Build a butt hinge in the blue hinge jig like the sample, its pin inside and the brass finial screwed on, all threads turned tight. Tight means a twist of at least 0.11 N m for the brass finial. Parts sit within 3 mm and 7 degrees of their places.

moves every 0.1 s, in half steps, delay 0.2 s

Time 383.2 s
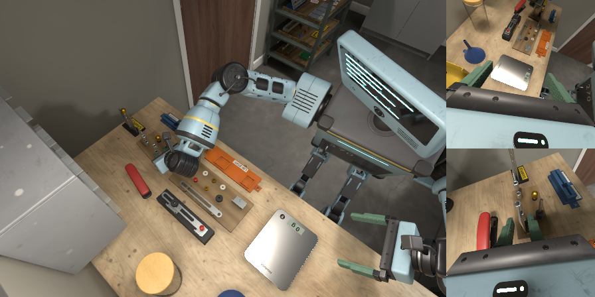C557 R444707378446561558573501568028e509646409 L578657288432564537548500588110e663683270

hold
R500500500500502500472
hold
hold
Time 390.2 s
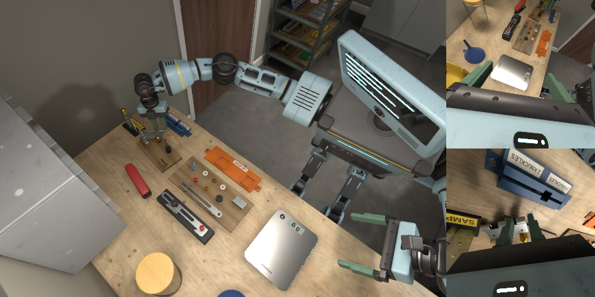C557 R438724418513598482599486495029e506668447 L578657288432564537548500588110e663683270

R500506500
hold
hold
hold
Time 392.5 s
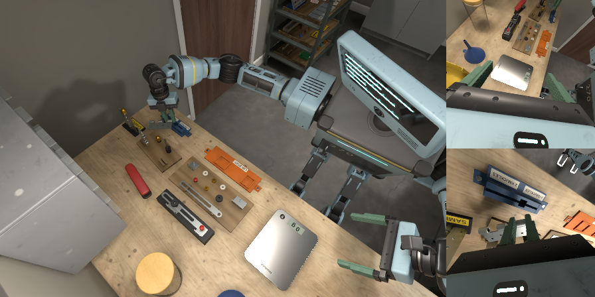C557 R451714422512598483599487498019e511682463 L578657288432564537548500588110e663683270

R565502487507484505500e519522525
R583514482509478508500e528522536
R594530477509476511500e529526535
R587546475510476510500e531518536
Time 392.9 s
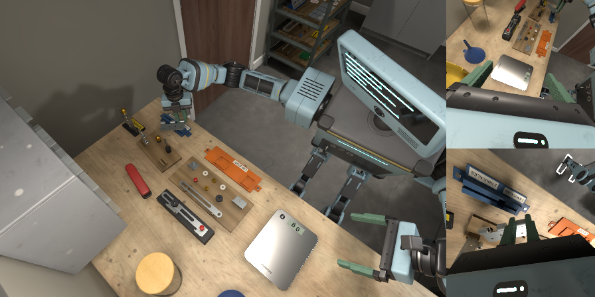C557 R464713420509599489599492507019e515692468 L578657288432564537548500588110e663683270

R571554478507480507500e527508531
R543552486505484503500e518504520
R522544493503490502500
R507530497
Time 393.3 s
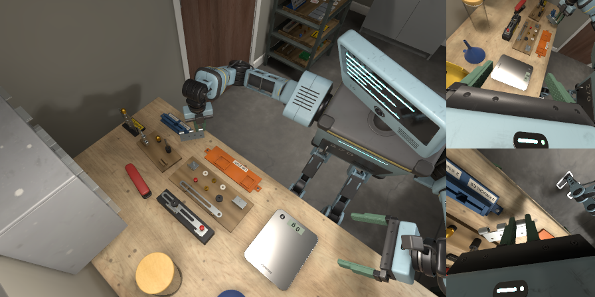C557 R482722415502600497597499523019e522696475 L578657288432564537548500588110e663683270

R501518498
R500512500
R500508500
R500506500
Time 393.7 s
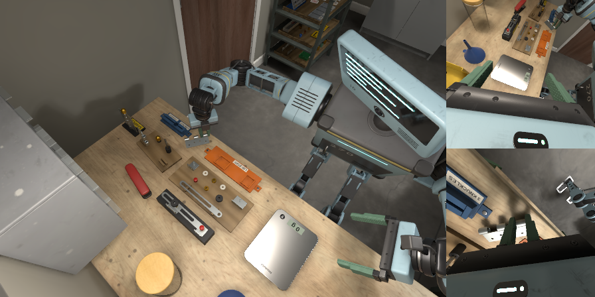C557 R484729414501600499596499527019e523697477 L578657288432564537548500588110e663683270

R500504500
hold
hold
R500502500
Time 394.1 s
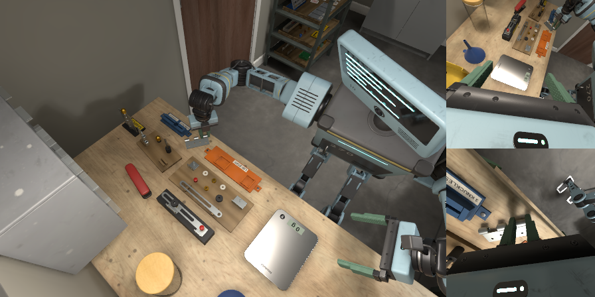C557 R484731414501600499596499527019e524698477 L578657288432564537548500588110e663683270

R500504500
hold
R500504500
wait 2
R500504500502500501510
hold
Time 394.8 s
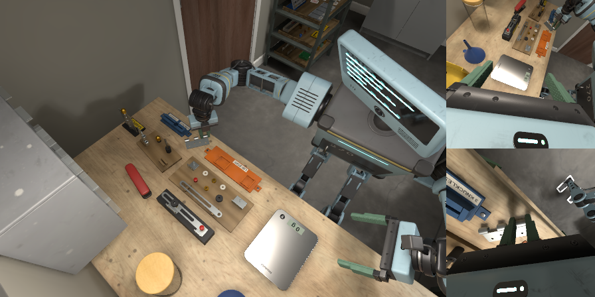C557 R484731414501600498596499527019e524698477 L578657288432564537548500588110e663683270

hold
hold
R500496500
R500486500
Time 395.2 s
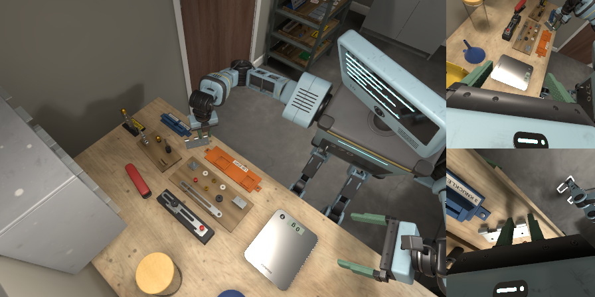C557 R484732414501600499596500527029e524698477 L578657288432564537548500588110e663683270

R500474500
R500464500
R499468502500496500528
R500480500500490500500
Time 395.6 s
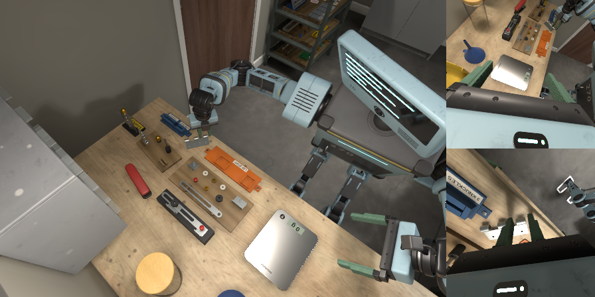C557 R484729414501600499596500527029e523697477 L578657288432564537548500588110e663683270

R498488499500480500500
R497492498500470500500
R495494497500464500500
R495494497500462500500
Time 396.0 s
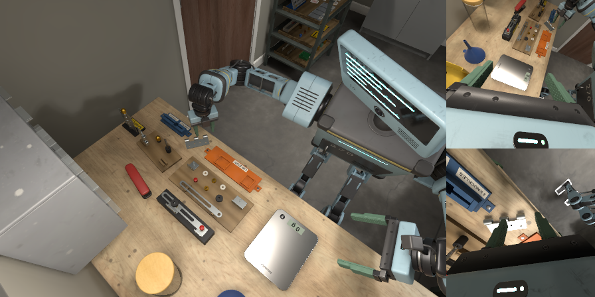C557 R484724414501600499594500535057e522696476 L578657288432564537548500588110e663683270

R493494495500462500500
R493494493500462500500
R493496493501464503500
R491496492501464503500
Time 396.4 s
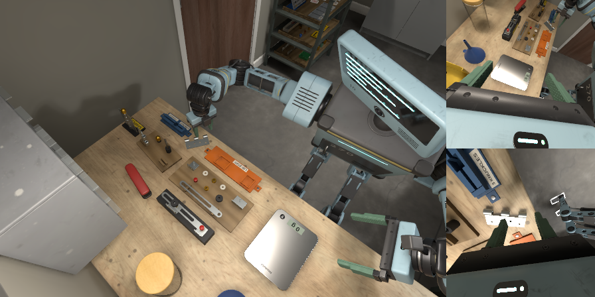C557 R483722413501600499580500560057e521695475 L578657288432564537548500588110e663683270

R490496490500462500500
R488498489500462500500
R491498489500462500500
R491498489500462500500
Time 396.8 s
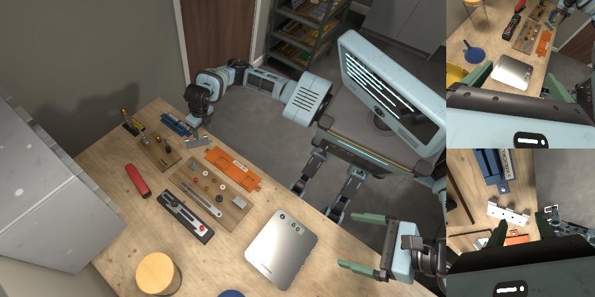C557 R481721411501600499560500580057e519693473 L578657288432564536548500588110e663683270

R490498490499462502500
R491498492499464502500
R493498493500464500500
R493498493500462500500
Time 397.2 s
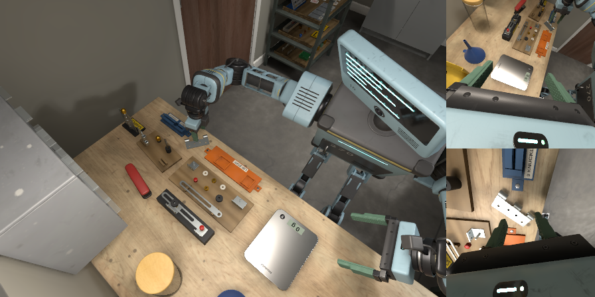C557 R479721409501600499534500594057e517691471 L578657288432564536548500588110e663683270

R493498493502462501500
R493498495501464503500
R495498497499464502500
R495500497500462500500
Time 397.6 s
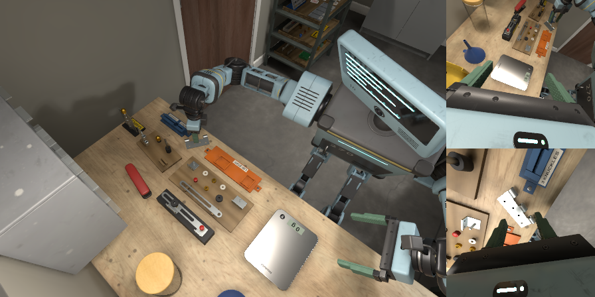C557 R477720407500600500507500600057e516689470 L578657288432564536548500588110e663683270

R496500495500466500500
R498498496500476500500
R498498499500486500500
hold
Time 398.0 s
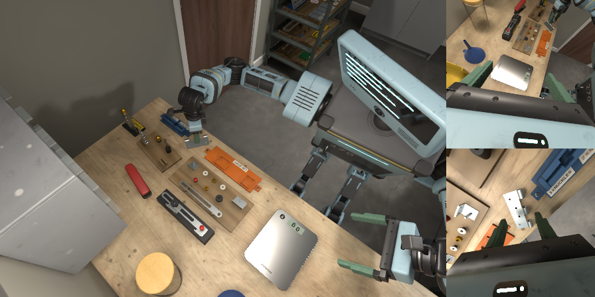C557 R476720406500600500479500598057e516688469 L578657288432564536548500588110e663683270

hold
R500508500
R500518500
R500528500
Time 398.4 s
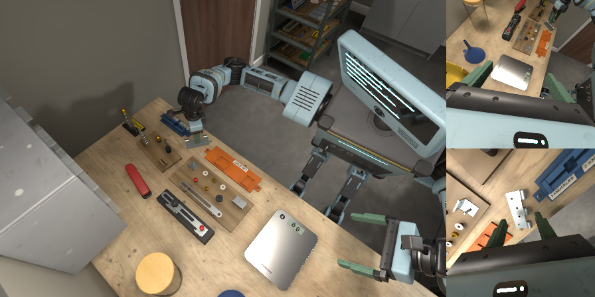C557 R476720406500600500473500596057e515688469 L578657288432564537548500588110e663683270

R500534500
R500536500e506502509
R500536500
R500528500
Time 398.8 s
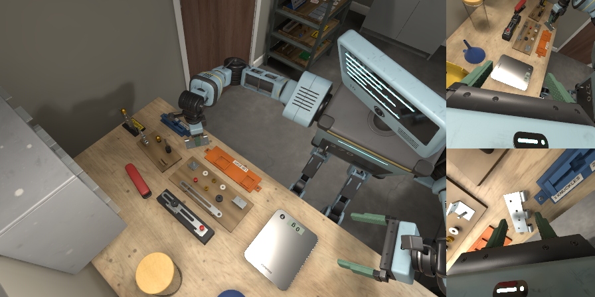C557 R476725406500600500473500596057e516689470 L578657288432564537548500588110e663683270

R500518500
R502510501
hold
hold
